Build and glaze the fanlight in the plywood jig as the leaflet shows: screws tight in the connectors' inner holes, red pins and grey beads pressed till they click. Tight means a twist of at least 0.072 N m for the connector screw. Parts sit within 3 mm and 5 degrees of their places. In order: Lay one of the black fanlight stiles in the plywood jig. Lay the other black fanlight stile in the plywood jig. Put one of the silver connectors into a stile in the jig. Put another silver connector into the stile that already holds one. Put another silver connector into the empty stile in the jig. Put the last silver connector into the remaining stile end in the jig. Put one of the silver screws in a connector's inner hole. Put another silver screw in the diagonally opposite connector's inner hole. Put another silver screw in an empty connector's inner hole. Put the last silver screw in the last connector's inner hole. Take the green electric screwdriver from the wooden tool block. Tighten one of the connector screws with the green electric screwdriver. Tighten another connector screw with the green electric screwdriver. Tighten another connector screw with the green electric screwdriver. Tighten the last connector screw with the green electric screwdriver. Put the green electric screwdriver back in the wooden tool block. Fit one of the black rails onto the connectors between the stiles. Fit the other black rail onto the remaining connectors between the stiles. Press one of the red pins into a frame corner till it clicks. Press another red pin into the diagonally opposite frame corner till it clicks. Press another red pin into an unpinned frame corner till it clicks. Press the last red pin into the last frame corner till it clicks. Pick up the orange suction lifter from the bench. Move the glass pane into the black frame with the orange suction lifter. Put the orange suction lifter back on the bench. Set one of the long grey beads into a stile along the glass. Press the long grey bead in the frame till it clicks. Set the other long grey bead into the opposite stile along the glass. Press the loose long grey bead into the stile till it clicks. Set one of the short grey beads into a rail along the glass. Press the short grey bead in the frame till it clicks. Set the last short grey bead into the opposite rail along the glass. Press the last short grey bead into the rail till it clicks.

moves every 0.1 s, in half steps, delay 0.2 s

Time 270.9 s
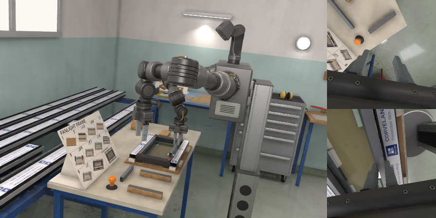C514 R540672704500600500597500475015e518579755 L490620574500600500547500412054e524537527

R500510500506500500500
R500512500
R501510498501500498500
R500506497
R500502494
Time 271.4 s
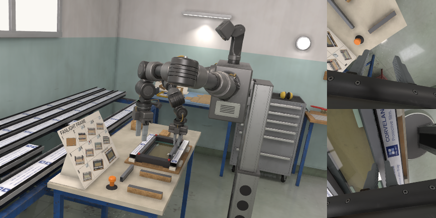C514 R540674704500600503597500475015e518580752 L490620574500600500547500412054e524537527

R500500494
R500500494
R500500494
R500498494
R500500500
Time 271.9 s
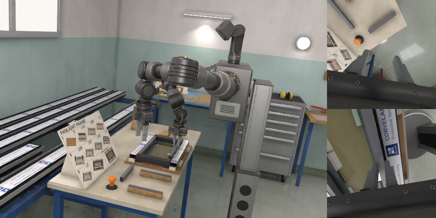C514 R540675702501600503597500475015e518581751 L490620574500600500547500412054e524537527

hold
hold
R500498500
hold
hold
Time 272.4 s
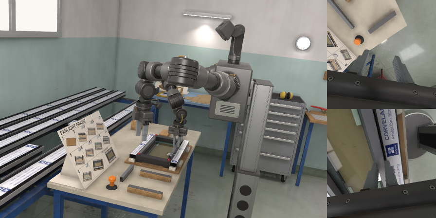C514 R540675702501600503597500475015e518581751 L490620574500600500547500412054e524537527

hold
R502500501496502502500
R502502501495502503500
R503506503495500503500
R504508501
R504510501497500500500
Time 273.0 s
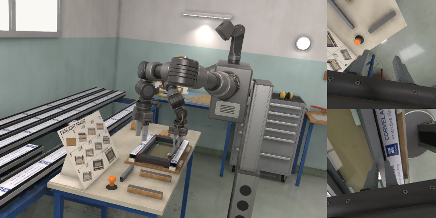C514 R540676702500600501597500474015e518581753 L490620574500600500547500412054e524537527

R503512500
R501512498
R500512500
R500510500
R502512501
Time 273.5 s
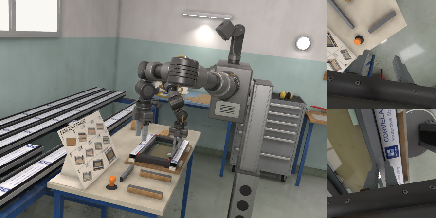C514 R540679702499600499597501475015e520584754 L490620574500600500547500412054e524537527

hold
R501504498
hold
hold
hold
R502500501500502500510
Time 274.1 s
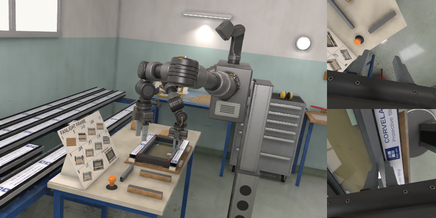C514 R540681703499600499597500475015e520586755 L490620574500600500547500412054e524537527

R502500501501502498507
hold
R500500500500500500500
R499496502
R500486500
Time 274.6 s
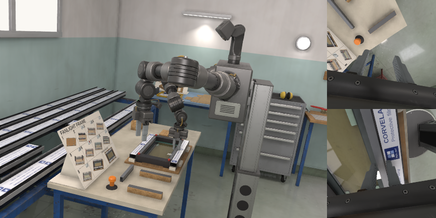C514 R540681703500600500597500474022e520586754 L490620574500600500547500412054e524537527

R499484502500500500478
R497490500
R494496500
hold
R499504502
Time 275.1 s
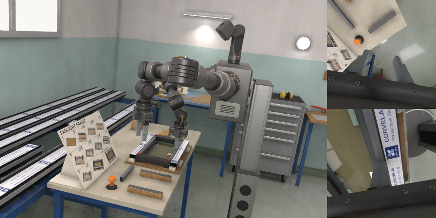C514 R540678703500600500597500474000e520584755 L490620574500600500547500412054e524537527

R500510500
R500514500
R500516500
R502516501
R502518501
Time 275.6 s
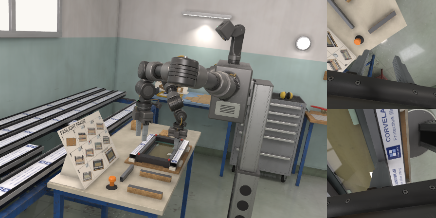C514 R539680703500600500597500474000e520585755 L490620574500600500547500412054e524537527

R502522501
hold
hold
R502490504
R502464510498500499528
R504456532
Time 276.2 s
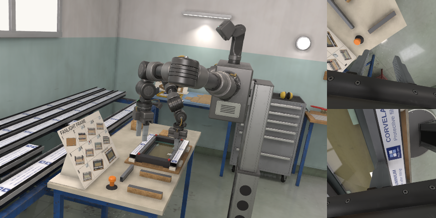C514 R539681703499600500597500474000e520586755 L490620574500600500547500412054e523537527

R510470560e514464561
R515486591
R516492615
R518494625
R518494628
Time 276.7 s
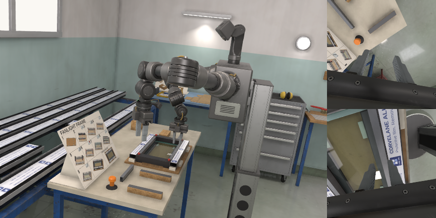C514 R541674714500600499597500474028e523579767 L490620574500600500547500412054e524537527

R520496626
R520498626e617472613
R519500623
R518504625
R518510625500498500500
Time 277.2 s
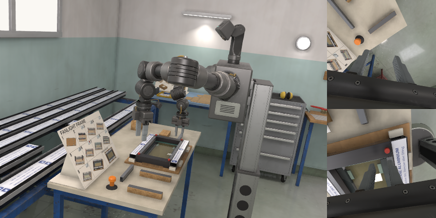C514 R545673746500600499597500474028e548574800 L490620574500600500547500412054e524537527

R518512625
R517510616
R516510602
R511508580
R508506556
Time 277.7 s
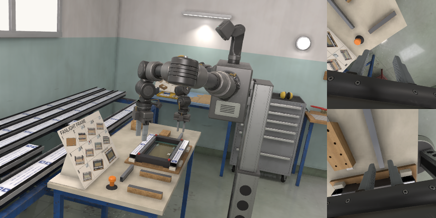C514 R550675777500600499597499475028e579569818 L490620574500600500547500412054e524537527

R504502529
hold
hold
hold
R500500500
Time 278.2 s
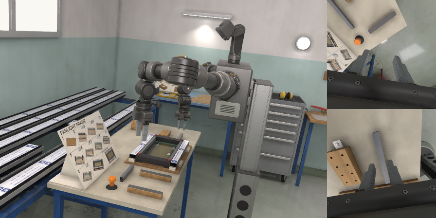C514 R552676789500600499597499475028e589568820 L490620574500600500547500412054e524537527

R500502500
R502516501
R502534501
R503548503
R500550503
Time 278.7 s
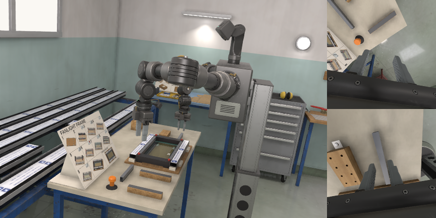C514 R552678789500600499597500475028e589568820 L490620574500600500547500412054e523537527

R500542503502500501500
R500528500
R501514498
hold
hold
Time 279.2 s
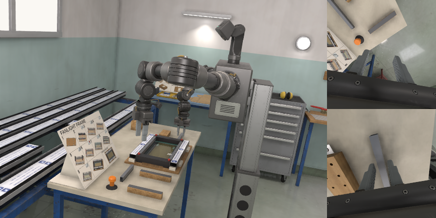C514 R552688790500600500597500475028e585574819 L490620574500600500547500412054e523537527

R500500500500500500472
hold
hold
hold
hold
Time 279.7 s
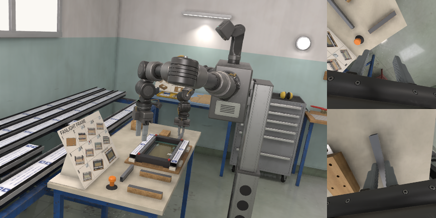C514 R552688790500600500597500475015e585575819 L490620574500600500547500412054e523537527

hold
R500478500
R498456496500496500500
R489440483500482500500
R477434468500466500500
R465430452501450498500
R459434443501442498500
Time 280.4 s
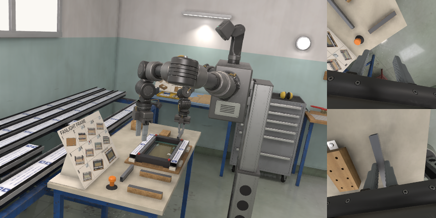C514 R551681788500600500598500480015e587571819 L490620574500600500547500412054e523537527

R461452444498444499500
R466474451498450499500
R466490451500448500500e434494476
R461498444500442500500e422500466
R450500429500428500500e410500458
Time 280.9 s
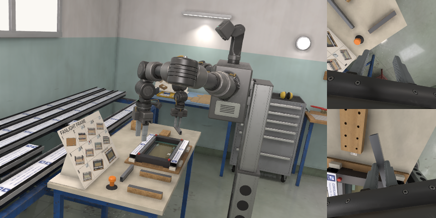C514 R542668776500600500597500525015e575566817 L490620574500600500547500412054e523537527

R442500417500416500500e403504448
R440500413500410500500e401502438
R444500417500414500500e411502436
R454504433499432502500e431500445
R469510453499450502500e454504459
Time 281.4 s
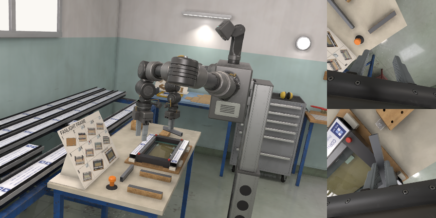C514 R530667757501600500561499579015e552567804 L490620574500600500547500412054e524537527

R482524475499472502500e475518474
R492530488500486500500
R498522496
hold
hold
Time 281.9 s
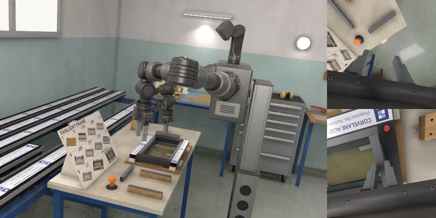C514 R522672746500600500526500597015e540570794 L490620574500600500547500412054e524537527

hold
R500502500500500503500
R500506500502500510500
R503510500501500511500
R503510500501500508500
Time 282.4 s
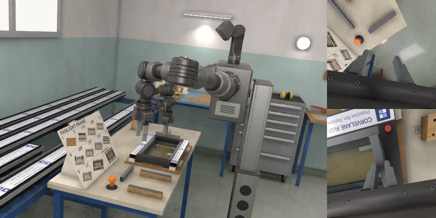C514 R522673746500600500525500597015e540570794 L490620574500600500547500412054e524537527

R503510500
R504506501
R506502500
R506500500
R506500500
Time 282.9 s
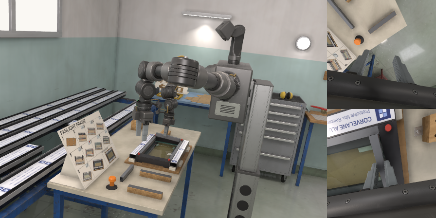C514 R523675746494600501525500597015e542573795 L490620574500600500547500412054e524537527

R506500500
R504500498
R505500497
R508500496
R500500500
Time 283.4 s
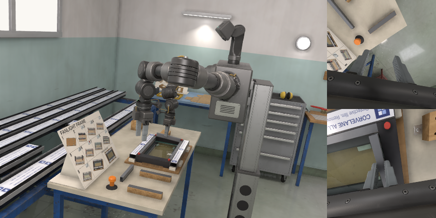C514 R524675746494600501525500597015e542573795 L490620574500600500547500412054e524537527

R499500502
hold
hold
hold
hold
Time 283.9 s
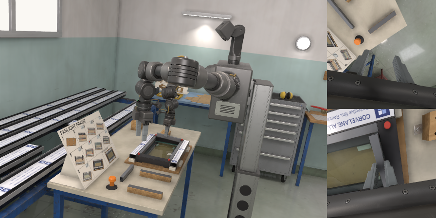C514 R524675746494600501525500597015e542573795 L490620574500600500547500412054e524537527

R498500499500500497500
R498502499498498493500
R497504500498498490500
R497508503498500490500
R499510504
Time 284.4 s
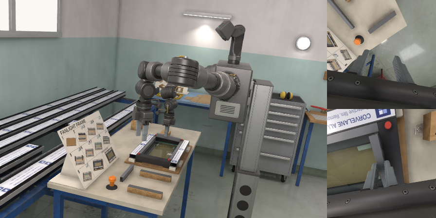C514 R524676746497600500525500597015e542573795 L490620574500600500547500412054e524537527

R500512503
R502512501
R502512501
R500512500
R500512500
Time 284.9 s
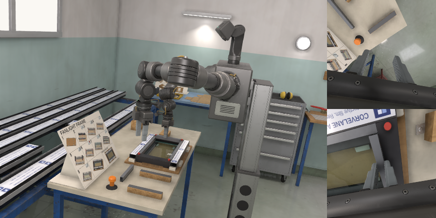C514 R523678747500600500525500597015e541575794 L490620574500600500547500412054e524537527

R500510500
R500506500
hold
hold
R500502500500500500510
R500502500500500500507
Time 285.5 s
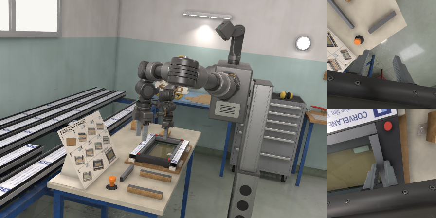C514 R523681747500600500525500597015e541576794 L490620574500600500547500412054e524537527

hold
hold
R502500501
R500492500
R504484498500500500478
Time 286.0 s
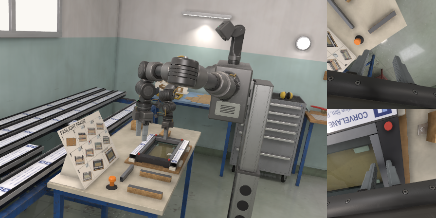C514 R523681746500600500525500597022e541576794 L490620574500600500547500412054e524537527

R516486493
R527494489
R523500491
R509502495
R500508500
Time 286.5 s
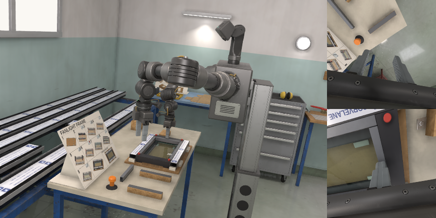C514 R527678745500600500525500597000e542576794 L490620574500600500547500412054e524537527

R499512502
R500514500
R501516498
R501516498
R501522498
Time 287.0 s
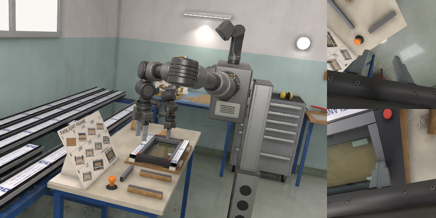C514 R527680745500600500525500597000e542577794 L490620574500600500547500412054e524537527

hold
hold
R502488501 L493518518500492500474
R500454506498502499540e503462513 L487536534500484500500
R502426525497510500540e520440529 L481556554500476500500
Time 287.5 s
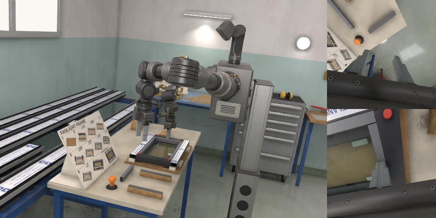C514 R527681745500600501525499597000e542578794 L490620574500600500547500412054e524537527

R510418545498520499540 L477570564500468500500
R517416561500526500534 L477578572500464500500
R516412571500530500500 L476582576500464500500
R515410575500530500500 L474582578502464501500
R514410574498532499500 L474584578500464503500
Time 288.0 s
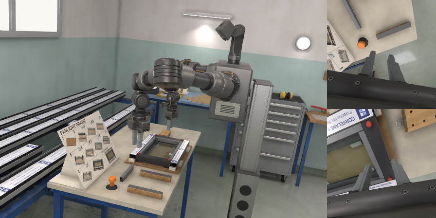C514 R529662754500600500538500592050e548565802 L485637589501600499568499426028e510541538

R516410574500532497500 L473584576500464503500e443546580
R516410574501532498500e580444533 L474582575502464501500
R516410574501530498500e578440526 L474582575502464501500
R515412573501530498500e574444520 L475582573502464501500
R514418567501528498500e568444512 L476576569500468500500
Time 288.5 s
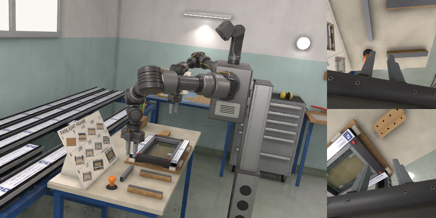C514 R533639773500600499562501578050e569550814 L478658608501600500587499451028e494553558

R512428560501526498500e558458509 L478566560500472500500
R510444545501520498500e542474506 L484550547500478503500
R506460531500514500500e527480502 L489534532500484503500
R504480517e514486499 L494518516502490501500
R500492506501502498500
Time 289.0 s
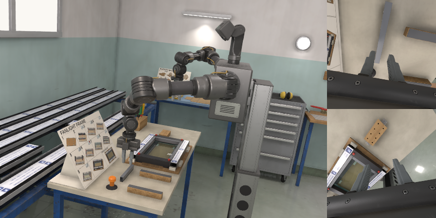C514 R536621788500600499578501563050e586539818 L473675623501600499596499474028e488567576

L498500499
hold
hold
R502500501
hold
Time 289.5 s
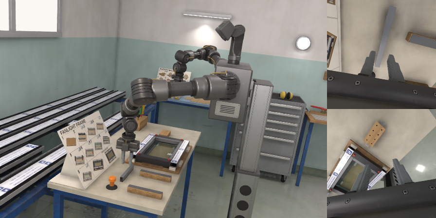C514 R536620789500600500579500561050e587537818 L472676624500600500597500477028e487569578

R502500501
hold
hold
L500516500
L500534500
L501548498
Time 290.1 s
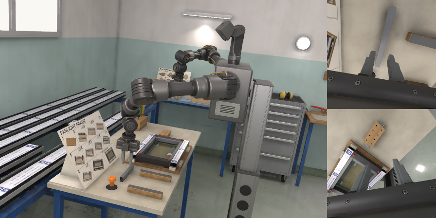C514 R537620789500600500579500561050e588537818 L472676624500600500597500477028e487569578

L501550498499502502500
L503542500
R500500500 L502530501
L500516500
hold
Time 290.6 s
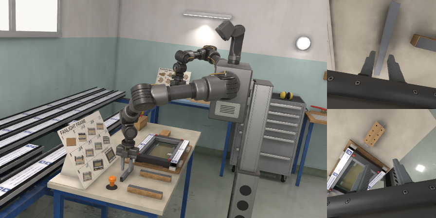C514 R536620789500600500579500561050e588537818 L472686624500600500597500476028e488576581

hold
L501500498500500500472
hold
hold
hold
hold
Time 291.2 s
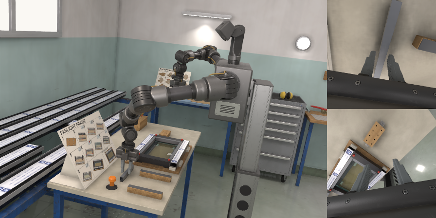C514 R537620790500600500579500561050e587537818 L472688624500600499597500476020e488578581

hold
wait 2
L502478501
L503458505501504498500
L512446523501520498500
L525446542501538498500
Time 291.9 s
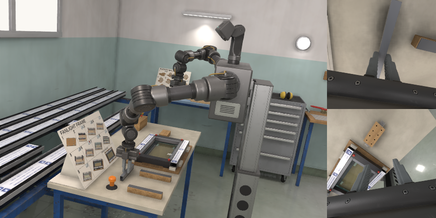C514 R536620790500600500579500561050e587537818 L473686624500600500597500475015e488577581

L538440563500556500500e486452545
L548438577500570500500e484444562
L556452589498582499500
L561468595498588499500
L560482600500590500500
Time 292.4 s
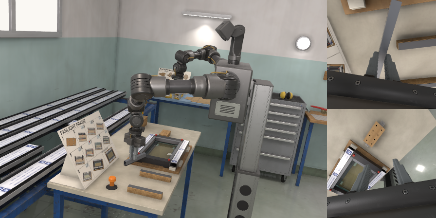C514 R537620789501600500579500561050e587537818 L481672638500600500577500436015e485566587

L561490601501592498500
L563492599501592498500
L559494594501586498500e515488607
L549500575502570501500e516492589
L535508555502550501500e516500565
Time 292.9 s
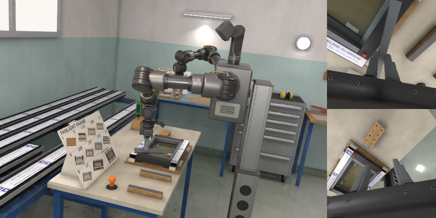C514 R536620789500600500579500561050e588537818 L496668663501600500508500400015e485562613

L520522529500528500500
L510532513501514498500
L503524503
L500510500
hold
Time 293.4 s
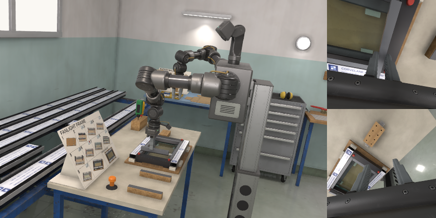C514 R537620790500600500579500561050e587537818 L503672673501600500475500403015e488563628

hold
hold
L501500498499502504500
L503502500502502510500
L506506500503500513500
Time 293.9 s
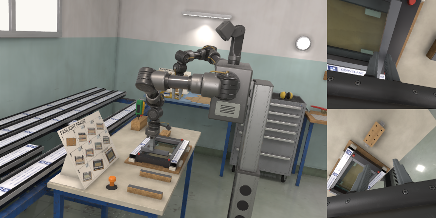C514 R537620790500600500579500561050e588537818 L503673673500600500475500403015e488564628

L504508498
L504510498500500503500
hold
L504504498
L505500497
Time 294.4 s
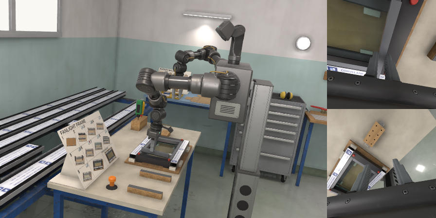C514 R537620790500600500579500561050e588537818 L504675673494600501475500403015e489565629

L507500498
L507500498
hold
L504500498
L507500498
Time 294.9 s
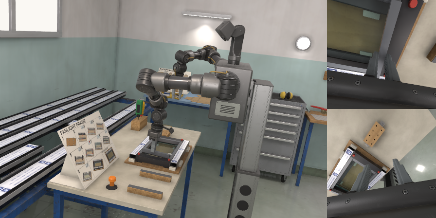C514 R537620790500600500579500561050e588537818 L505675673494600501475500403015e489566629

L508500496
L501500498
hold
hold
hold
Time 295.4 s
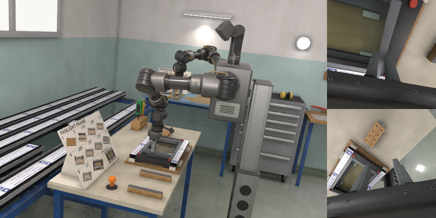C514 R536620790500600500579500561050e588537818 L505675673494600501475500403015e489566629

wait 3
L500502500498502496500
L498504499498502490500
L498506499498500490500
L498508496499500492500
L500510497
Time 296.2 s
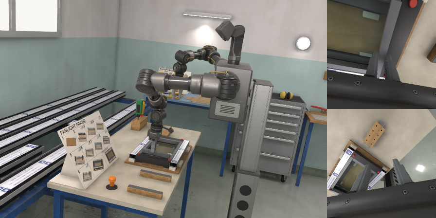C514 R537620790500600500579500561050e588537818 L505675673497600500474500403015e489567629

L500512497
L500512500
L500512500e501520496
L500512500e501522493
L500512497e501522493
